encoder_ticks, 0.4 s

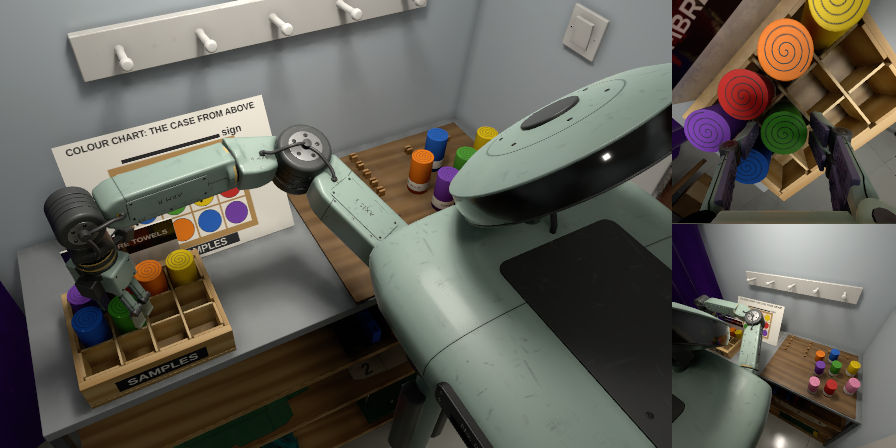R joints -16 113 -89 82 -70 96 142, 529 477 895, 5 -3 -100, -69 -72 -2, 64. Torso joints 546. Base. Camera -128 406 1709, 60 -32 -73, -45 -89 2
1869,3330,1033,2978,1247,3138,3661,64,546,0,0,2048

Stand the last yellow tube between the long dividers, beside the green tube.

1908,3368,1072,2988,1282,3172,3646,64,546,0,0,2048
